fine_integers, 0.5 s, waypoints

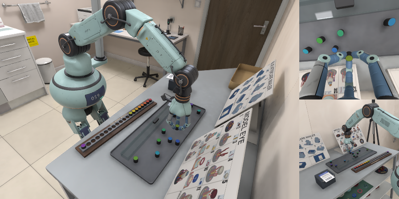R 617 3 72, 0 0 -100, 61 79 0, 15, tips 0 -15 146, 13 8 147, -14 8 146. Base. Camera 798 -527 604, -44 69 -58, 84 55 2
61696,269,7162,-10121,-29706,22,1463,0,-1530,14635,1298,784,14663,-1350,760,14646,0,0,0

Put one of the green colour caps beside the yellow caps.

50902,-1366,8690,-6730,-30633,-43,40,0,-299,14029,-316,-205,13660,160,-40,13736,-46,-14,0
